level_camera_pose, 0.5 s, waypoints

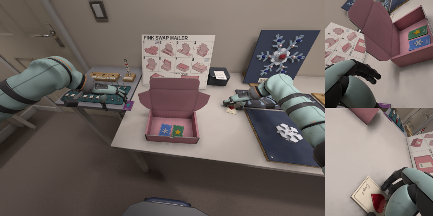R 366 466 387, 0 100 0, -93 0 38, 28, tips 13 11 91, 13 68 91, 5 36 60. L -202 328 303, 0 100 0, -84 0 -54, 68, tips 12 1 105, 18 -79 105, 3 -79 105. Base. Camera 466, -2 76 65, 100 3 0
R592617347500600500407500538028t500500500i500500500m500500500 L450582326500600500416500446068t500500500i500500500m500500500 B500500500

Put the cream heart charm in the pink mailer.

R592613347500600500407500538013t500505499i501492499m500500497 L450582326500600500416500446067t500499500i501501500m500501500
